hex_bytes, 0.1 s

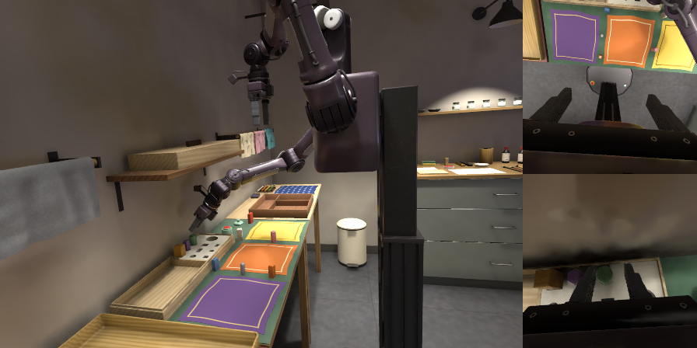R -313 409 1203, -62 76 17, 26 0 96, 41. L 2 -7 994, 0 100 0, 27 0 96, 110. Base. Camera 519, -1 17 99, 100 7 0

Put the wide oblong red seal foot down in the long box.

7A28F87A47E980381D9FC800800800800800800000800800800
